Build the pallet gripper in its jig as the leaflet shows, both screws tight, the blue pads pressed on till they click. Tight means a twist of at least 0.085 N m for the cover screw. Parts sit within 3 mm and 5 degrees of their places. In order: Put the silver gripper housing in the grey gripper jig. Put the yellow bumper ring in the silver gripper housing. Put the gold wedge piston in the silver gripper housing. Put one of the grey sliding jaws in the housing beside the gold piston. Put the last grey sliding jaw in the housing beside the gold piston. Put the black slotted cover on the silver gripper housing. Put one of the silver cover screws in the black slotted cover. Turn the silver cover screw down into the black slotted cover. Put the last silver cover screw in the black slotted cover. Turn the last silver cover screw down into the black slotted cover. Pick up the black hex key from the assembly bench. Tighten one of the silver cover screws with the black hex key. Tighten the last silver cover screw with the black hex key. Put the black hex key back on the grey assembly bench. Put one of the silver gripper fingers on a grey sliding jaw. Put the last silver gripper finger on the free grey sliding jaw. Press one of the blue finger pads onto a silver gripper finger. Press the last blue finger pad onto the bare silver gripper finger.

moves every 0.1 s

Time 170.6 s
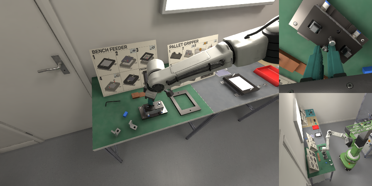C551 R519624337500600500462500407012e588521311 E478550

hold
hold
hold
R500501501500504500500
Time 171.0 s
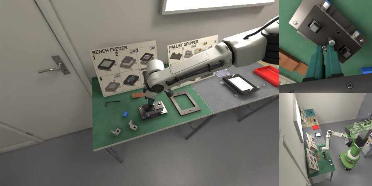C551 R519625337500600500462500407009e588521311 E478550

R501501502500525500500
R502501503501548500500e506506498
R504500503501559500500
R504500503500561500500e506508498
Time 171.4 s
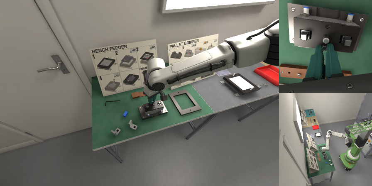C551 R520623338500600500413500451009e590522310 E478551

R505500502500561500500e507507498
R505500501500561500500e507506498
R505500500500561500500e508510497
R504500499500557500514e509509496
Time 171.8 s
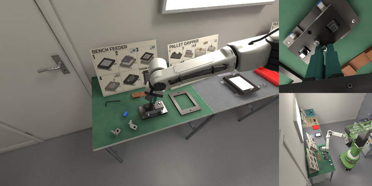C551 R522624338500600500407500537009e593526309 E478551

R503500499500536500505e505507498
R501500500500514500500
hold
hold
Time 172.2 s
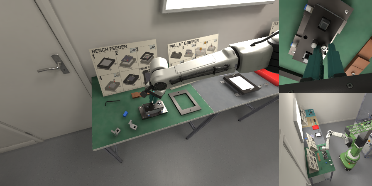C551 R523623338500600500418500557014e594527308 E478550

hold
R500500500500495500500
R498500500500475500500e495494502
R497500501500453500500
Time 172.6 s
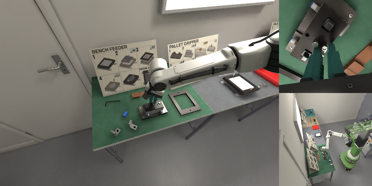C551 R522624338500600500406500535014e594527309 E478550

R495499501501442500500e492491504
R496500499500440500500e492491503
R496499498500439500500e492490503
R496499498500439500500
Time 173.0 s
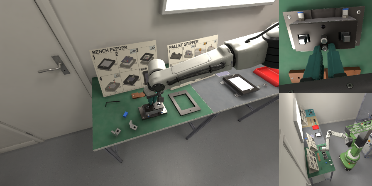C551 R520625338500600500414500449014e590524310 E478550

R496500497500439500500e494493502
R497500497500443500486e493492502
R498499498500464500500
R499499499500487500500
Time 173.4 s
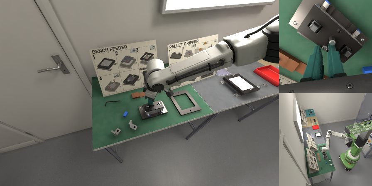C551 R519624337500600500462500408014e588520311 E478550

R500500499500498500500
hold
hold
R501500500500504500500
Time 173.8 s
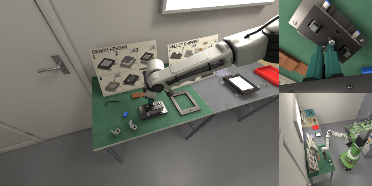C551 R519624337500600500462500407008e588520311 E478550

R502500502500525500500
R503500503500547500500e504505499
R504500503500558500500
R504500502500561500500e507508497
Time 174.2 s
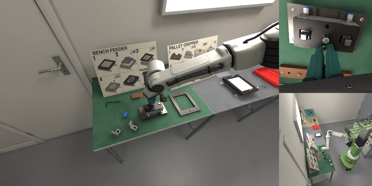C551 R520625338500600500413500451008e590524310 E478550

R505500501500561500500e508508498
R505500500500560500500e507507498
R505500499500561500500e508509497
R504500499500557500514e507508497
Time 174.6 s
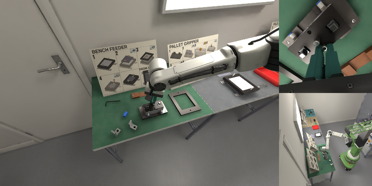C551 R522624338500600500407500537008e593525309 E478550

R503499499500536500506e505504498
R501499500500513500500
R500499500500502500500
hold
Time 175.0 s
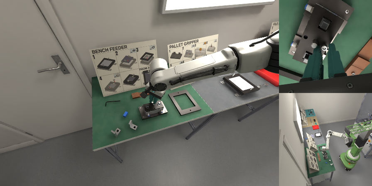C551 R523624338500600500417500556014e594527308 E478550

hold
R500500500
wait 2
R498500500500475500500
R496500501500451500500e493495503
R495499501500440500500e491490504
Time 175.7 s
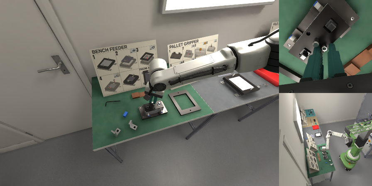C551 R522624338500600500403500525014e593526309 E478550

R496499500500439500500e491491503
R497500498500439500500e494493503
R496500498500440500500
R496500497500440500500e492491502
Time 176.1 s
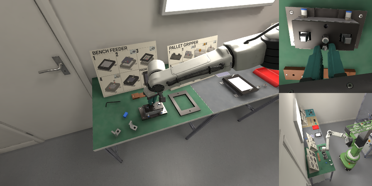C551 R520626338500600500420500440014e590525310 E478550

R497500496500443500486e493490502
R499498497500464500500
R499499499500486500500
R500501500
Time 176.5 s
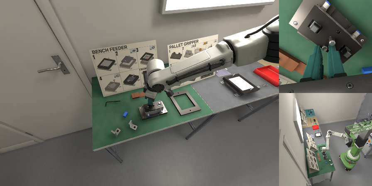C551 R519624337500600500463500407011e588520311 E478550

hold
hold
R500500501500505500500
R501500502500525500500
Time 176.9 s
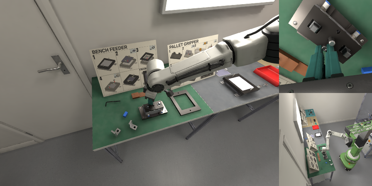C551 R519624337500600500462500407009e588521311 E478550

R502500503500547500500e504505499
R503500503500559500500
R504499503501561500500e508508498
R505499502501560500500e509508497
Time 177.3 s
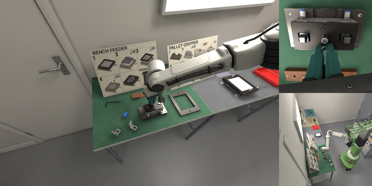C551 R520625338500600500408500462009e590525310 E478550

R505499501500560500500e508508497
R505499500500561500500e506507498
R504499499500557500514e507505497
R503499499500536500505e503505499
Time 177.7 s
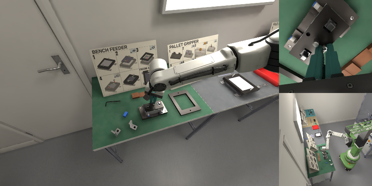C551 R522624338500600500411500546009e594527309 E478550

hold
R500499500500502500500
R500500500500496500500
R498500500500475500500
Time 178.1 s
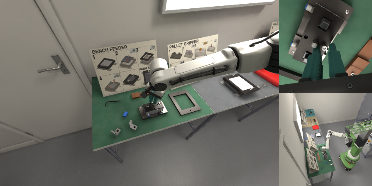C551 R523624338500600500416500554013e594527308 E478550

R496500501500453500500e493494503
R495500501500442500500e491490504
R496500500500440500500e492490504
R496500498500439500500
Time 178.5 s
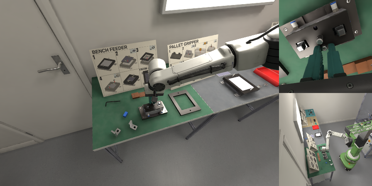C551 R521625338500600500402500481014e591524310 E478551

R496499498500439500500
R496500497500439500500e494492502
R498499497500443500486e493489502
R499499497500464500500
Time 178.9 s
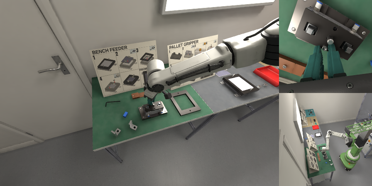C551 R519625337500600500452500412014e588521311 E478550

R499499498500487500500
hold
R500500500
hold
